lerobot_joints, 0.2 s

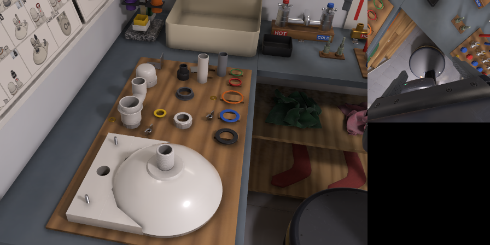R joints 24 9 97 0 74 -24, 372 -139 1066, 0 0 -100, 0 -100 0, 110. Torso joints 490. Base. Camera 92 1038 1494, 47 -60 -65, -77 -63 2
{"j1.pos": 24.1, "j2.pos": 8.9, "j3.pos": 96.7, "j4.pos": 0.0, "j5.pos": 74.4, "j6.pos": -24.1, "grip.pos": 100, "t1.pos": 489.7, "forward.pos": 0.0, "left.pos": 0.0, "turn_left.pos": 0.0}

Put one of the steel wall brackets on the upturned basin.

{"j1.pos": 24.0, "j2.pos": 8.9, "j3.pos": 96.7, "j4.pos": 0.0, "j5.pos": 74.4, "j6.pos": -24.0, "grip.pos": 100, "t1.pos": 489.7, "forward.pos": 0.0, "left.pos": 0.0, "turn_left.pos": 0.0}
